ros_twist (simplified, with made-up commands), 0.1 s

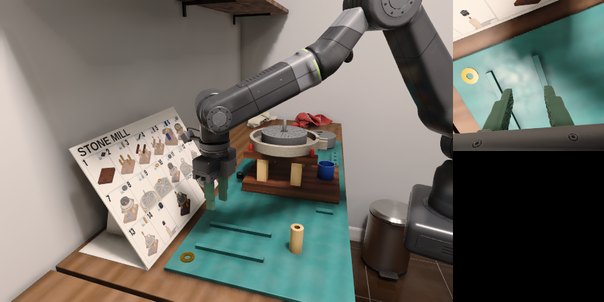R 564 368 905, 0 -1 -100, -1 -100 1, 39. Camera 206 862 1258, 52 -78 -35, -84 -55 -2

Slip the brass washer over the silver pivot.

twist: {linear: {x: 0.007, y: 0.208, z: -0.110}, angular: {x: 0.00, y: 0.00, z: 0.00}}
gripper: {position: 0.039}
